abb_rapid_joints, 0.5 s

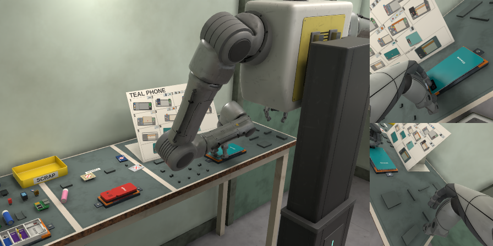R joints -10 88 -43 101 -58 5 126, 385 -489 93, -1 -1 -100, 92 38 -1, 48, tips 13 19 134, 26 83 136, 7 82 136, -11 44 71. L joints 23 11 -82 104 -4 -93 88, 371 -81 25, -16 0 -99, -99 2 16, 12, tips 16 -29 122, 18 -69 121, 7 -47 80, -10 -43 71. Torso joints 899. Base. Camera -518 901 697, 69 -62 -37, -66 -75 2
T_ROB_R: MoveAbsJ [-10.0,87.7,-42.9,100.7,-57.7,4.7,125.9], vmax, fine, tool0;
T_ROB_R: g_MoveTo 47.8;
T_ROB_R: Set_thumb [13.3,18.6,133.9];
T_ROB_R: Set_index [25.7,82.8,135.7];
T_ROB_R: Set_middle [6.9,82.3,135.5];
T_ROB_R: Set_ring [-10.6,43.6,71.2];
T_ROB_L: MoveAbsJ [23.2,10.7,-82.5,103.7,-4.5,-93.4,88.0], vmax, fine, tool0;
T_ROB_L: g_MoveTo 12.4;
T_ROB_L: Set_thumb [16.2,-29.4,121.9];
T_ROB_L: Set_index [18.4,-69.2,120.6];
T_ROB_L: Set_middle [6.6,-46.7,79.7];
T_ROB_L: Set_ring [-10.5,-43.5,71.2];
Set_torso [898.9];
Set_base [0.0,0.0,0.0];

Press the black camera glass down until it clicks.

T_ROB_R: MoveAbsJ [-10.0,87.6,-42.6,100.5,-57.5,5.1,125.7], vmax, fine, tool0;
T_ROB_R: Set_thumb [13.2,18.5,133.9];
T_ROB_R: Set_index [25.7,82.9,135.7];
T_ROB_R: Set_middle [6.9,81.7,135.1];
T_ROB_R: Set_ring [-10.6,43.7,71.2];
T_ROB_L: MoveAbsJ [22.7,10.4,-82.9,101.1,-4.5,-91.2,88.3], vmax, fine, tool0;
T_ROB_L: g_MoveTo 15.0;
T_ROB_L: Set_thumb [16.0,-29.7,122.0];
T_ROB_L: Set_index [16.9,-74.6,125.8];
T_ROB_L: Set_middle [6.2,-46.9,79.9];
T_ROB_L: Set_ring [-10.2,-43.4,71.1];
Set_torso [898.0];
